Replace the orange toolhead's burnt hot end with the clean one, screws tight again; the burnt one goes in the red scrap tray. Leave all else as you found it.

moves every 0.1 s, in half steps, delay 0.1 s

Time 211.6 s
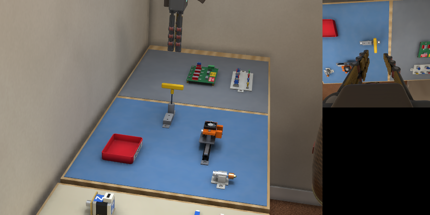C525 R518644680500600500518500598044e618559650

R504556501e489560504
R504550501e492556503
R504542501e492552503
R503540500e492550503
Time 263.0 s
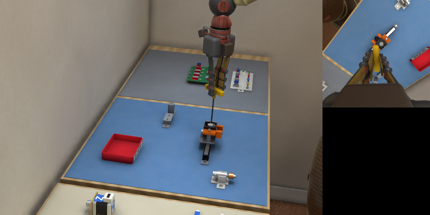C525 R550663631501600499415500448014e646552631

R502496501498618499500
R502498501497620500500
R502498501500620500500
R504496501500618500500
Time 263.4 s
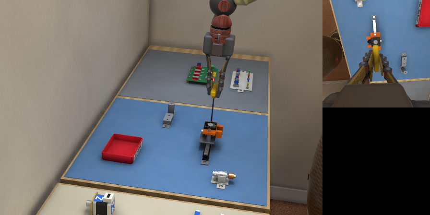C525 R549663631500600498405500533014e646552631

R504496501500618500500
R503496503498620499500
R502496501498620499500
R502498501498620499500
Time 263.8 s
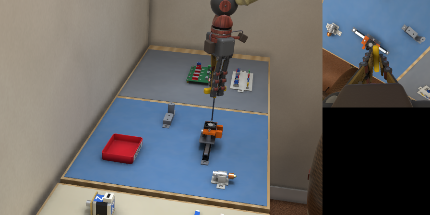C525 R550663631499600499465501594014e647551631

R502498501500620500500
R504496501500620500500
R504494501499620502500
R504496501499620502500
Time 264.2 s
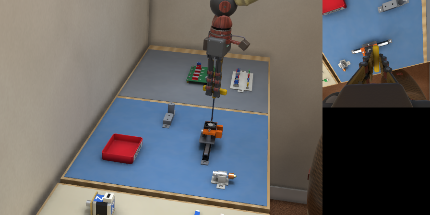C525 R550663631500600500551500586014e647551630

R503496503498618499500
R502498501498618499500
R502498501500620500500
R504496501500620500500
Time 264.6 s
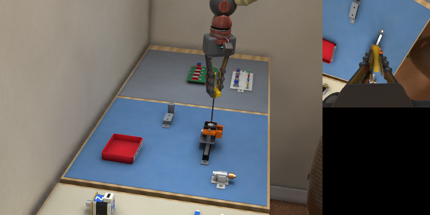C525 R549663631500600500599500515014e646551630

R506494500500620500500
R504496501500620500500
R503496500500620500500
R502496501497620500500
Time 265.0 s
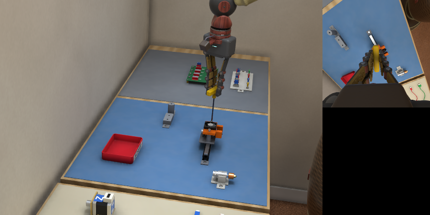C525 R550663631501600501574500432014e646551630

R502496501499610502500
R504498501500570500500
R503496500500526500500
R503496500
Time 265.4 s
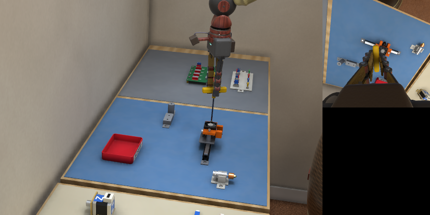C525 R550663631501600500518499402014e646551630

Re497524500
Re497524500
hold
hold
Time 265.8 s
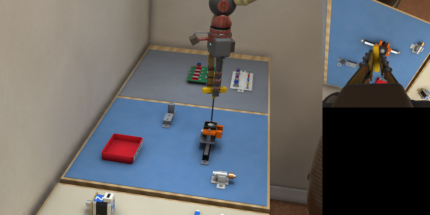C525 R550663631501600499518499402014e646552630

R502500501
R503502503
R504504501
R504504501500492500500
R503502500500452500500
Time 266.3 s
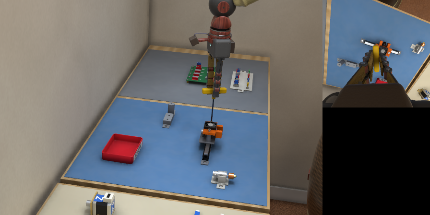C525 R550664631501600499518499402014e646552631

R502500501500408500500
R503498500500386500500
R503498500502380501500
R503498500500380503500
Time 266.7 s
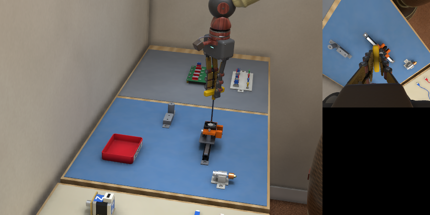C525 R550664631501600500559499420014e645552630

R503498503500380500500
R502498501498380499500
R502498501500380500500
R503498500500380500500
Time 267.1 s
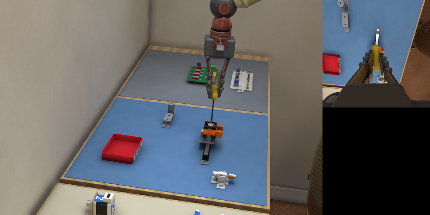C525 R549664631500600501600500507014e646552630

R503498500500380500500
R503498500500382500500
R504498501500382500500
R504498501500380500500
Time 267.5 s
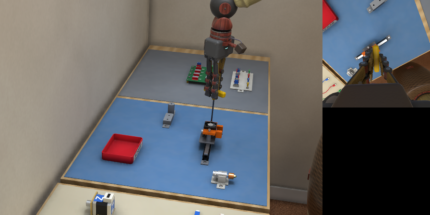C525 R549664631499600500557500582014e646552630

R503498500500380500500
R503498500500380500500
R503498500500380500500
R504498501500380500500
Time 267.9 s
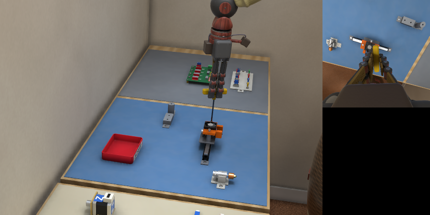C525 R549664631499600499473501596014e646552631

R504498501502380501500
R504498501502380501500
R503498500502382501500
R502498501500382500500
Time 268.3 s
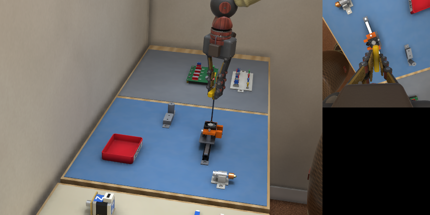C525 R550664631499600498408500539014e646552631

R502498501500380500500
R504498501502380501500
R504498501502388501500
R504498501502430501500
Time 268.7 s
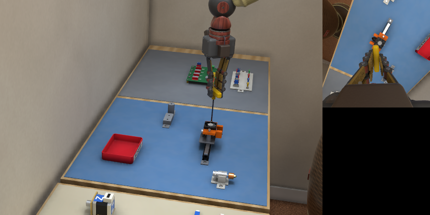C525 R550664631501600498411500454014e645552631

R504498501500474500500
hold
hold
R502494501
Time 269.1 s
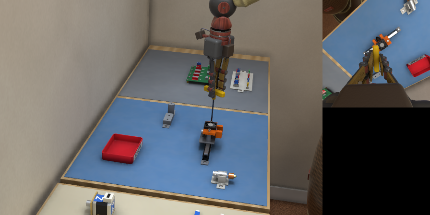C525 R550664631501600499430500428014e646552631

R502488501500508500500
R503486500500550500500
R504488501500594500500
R504494501498614499500
